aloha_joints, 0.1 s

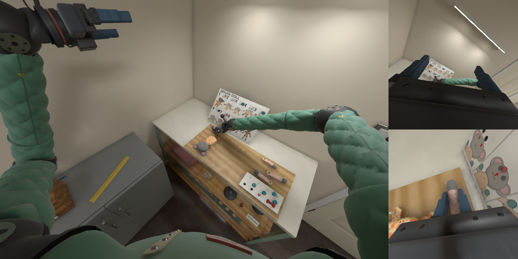R joints 78 32 -120 78 67 -10 -158, 922 -114 828, 47 49 -73, 72 -70 0, 24. L joints 41 47 4 143 -110 69 46, 579 248 1558, 76 -64 -7, -58 -73 37, 110. Torso joints 858. Base. Camera 146 8 1618, 69 5 -72, 7 -100 0
[0.714, 0.825, 0.069, 2.500, -1.926, 1.199, 0.799, 1.00, 1.364, 0.552, -2.095, 1.362, 1.170, -0.170, -2.756, 0.22, 0.858, 0.000, 0.000, 0.000]

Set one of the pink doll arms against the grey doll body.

[0.714, 0.825, 0.069, 2.501, -1.926, 1.199, 0.799, 1.00, 1.363, 0.554, -2.092, 1.364, 1.167, -0.172, -2.754, 0.00, 0.858, 0.000, 0.000, 0.000]
